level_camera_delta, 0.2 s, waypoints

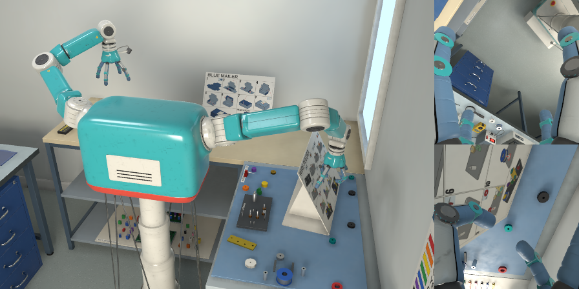R 450 966 1420, -1 100 0, 67 0 -75, 35, tips 0 -24 111, 96 0 108, 0 24 111, -96 0 109. L -465 689 1826, 0 100 0, 98 0 -22, 126, tips 0 73 123, 73 0 123, 0 -73 123, -73 0 123. Base. Camera 1175, 0 49 87, 100 0 0

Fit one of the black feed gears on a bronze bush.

R527545487500498499501t500500500i500500500m500500500r499500499 L500500500 B500500500
